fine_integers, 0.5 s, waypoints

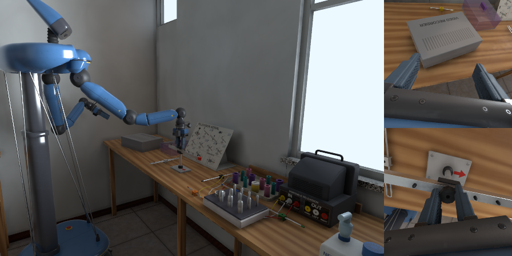R 538 -598 161, 0 0 -100, 16 -99 0, 27. L 503 215 284, 67 -46 -57, -57 -82 0, 94. Base. Camera -625 -1665 578, 76 63 -18, 64 -77 1
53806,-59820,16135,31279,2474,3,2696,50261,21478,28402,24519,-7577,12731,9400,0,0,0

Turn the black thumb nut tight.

53827,-59827,16396,31267,2451,26,3996,50254,21501,28397,24515,-7575,12735,9400,15,-13,-2
